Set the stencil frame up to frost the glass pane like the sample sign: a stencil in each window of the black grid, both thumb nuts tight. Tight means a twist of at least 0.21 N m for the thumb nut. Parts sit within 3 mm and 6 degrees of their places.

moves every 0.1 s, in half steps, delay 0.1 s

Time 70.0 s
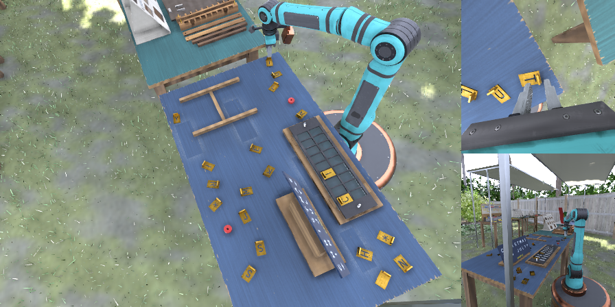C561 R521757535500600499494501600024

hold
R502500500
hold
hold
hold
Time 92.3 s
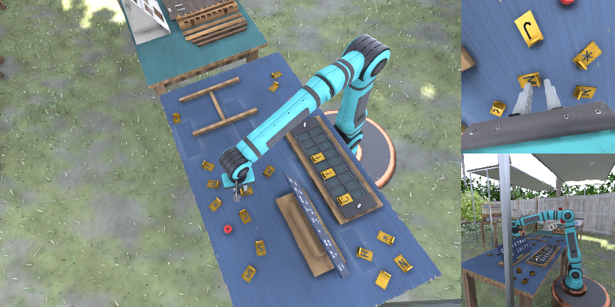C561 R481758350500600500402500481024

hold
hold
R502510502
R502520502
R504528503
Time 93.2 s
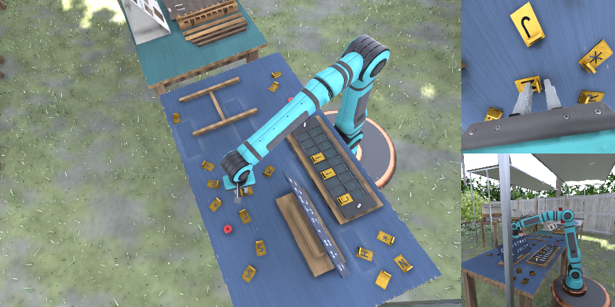C561 R482764350500600500402500481024

hold
R502498500500500500476
hold
hold
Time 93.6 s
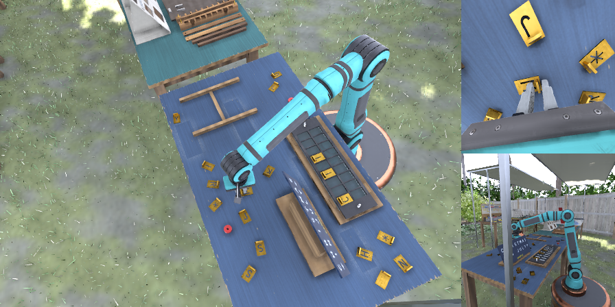C561 R482764350500600500402500481006

hold
R500494500
R500480500
R504460503
R517426509
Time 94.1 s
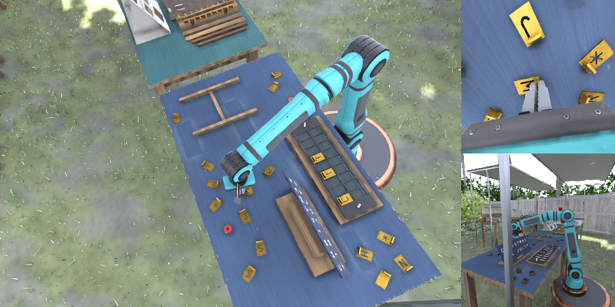C561 R481763350500600500402500481003

R533402519500498500500
R568410538500494500500
R601440557500492500500
R625468569500490500500
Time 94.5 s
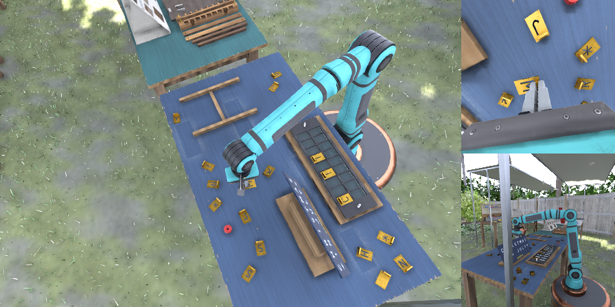C561 R487749353500600500402500480003

R631478573500490500500
R631486573500490498500
R632492573500490498500
R631500573501490498500
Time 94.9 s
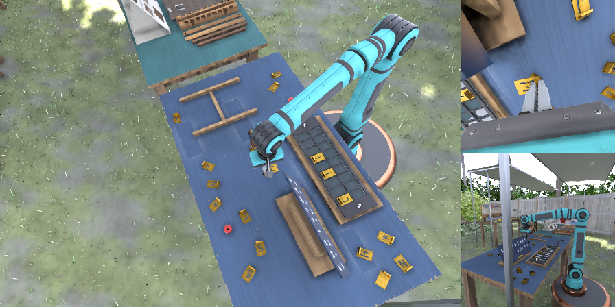C561 R510744366499600500404499474003

R633506574501490498500
R632510574501490498500
R628514571500490500500
R614526562500492500500
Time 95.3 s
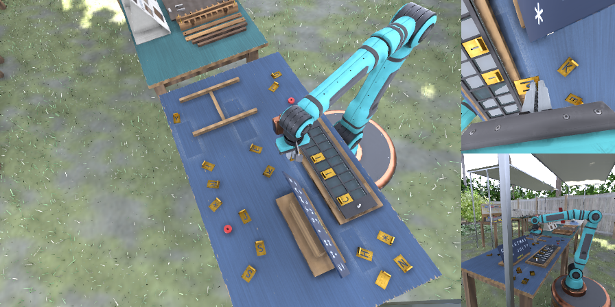C561 R534745379500600500405500468003

R590540552500492500500
R556548532
R527544515
R509528504
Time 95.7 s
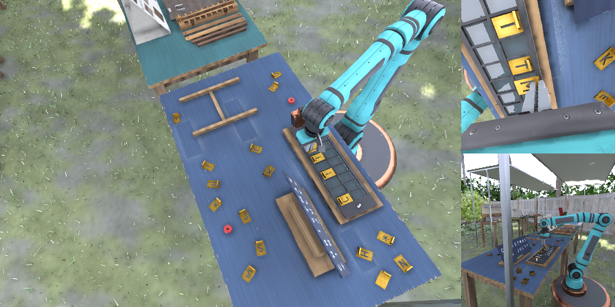C561 R552752389499600500407499463003

R502512501
hold
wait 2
R502500501
R501504503
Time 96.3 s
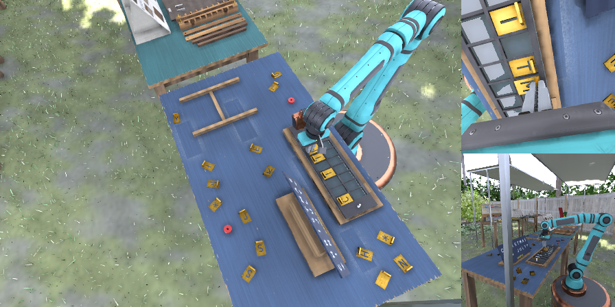C561 R553756390500600500407500463003

R501508503
R502508501
R502510501
R502508501
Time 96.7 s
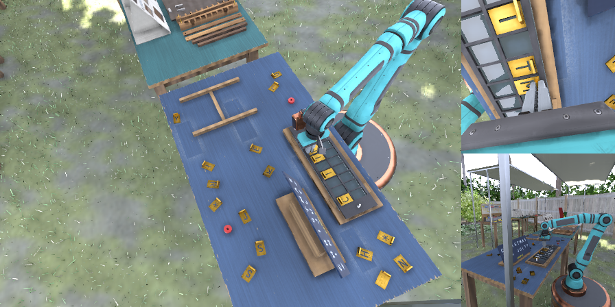C561 R553757390500600500407500463003

hold
R500500500
hold
hold
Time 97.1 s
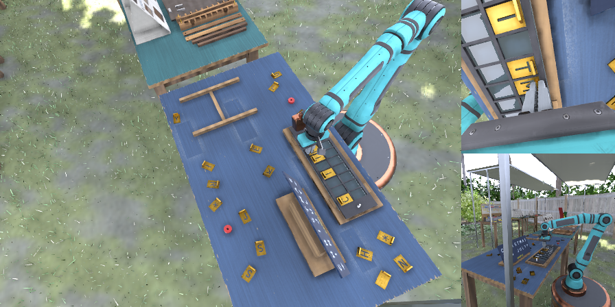C561 R553758390500600500407500463003

hold
R502500501500500500521
hold
hold
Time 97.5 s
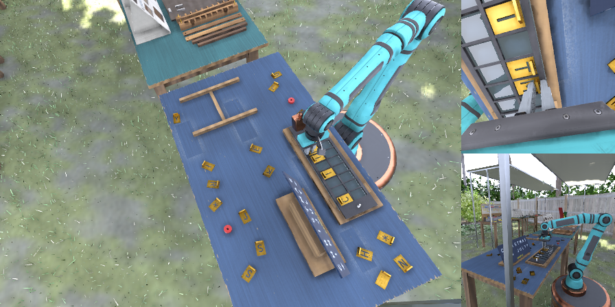C561 R552759390500600500407500463022

hold
R501496503
R499482502
R492464499500494500500
R464446488500472500500
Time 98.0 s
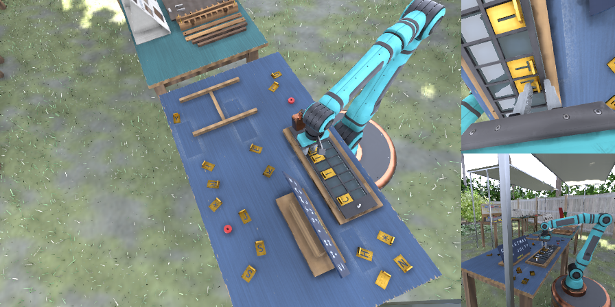C561 R552757390500600500407500463024

R429438477500444500500
R394450466500416500500
R375468460500400500500
R362482457500392500500
